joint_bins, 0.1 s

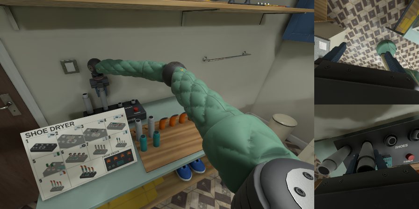R joints 91 28 -94 62 -91 83 -137, 1032 -222 202, 10 -2 -99, -17 -99 1, 40. L joints 20 117 -7 103 118 -98 8, 528 693 539, 0 0 -100, 0 -100 0, 110. Torso joints 680. Base. Head -35 33. Camera 135 -48 659, 68 -49 -54, -58 -81 1

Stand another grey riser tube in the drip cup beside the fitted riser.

127 128 128 128 127 127 128 68 128 128 128 128 128 128 128 255 128 128 128 128 128 128
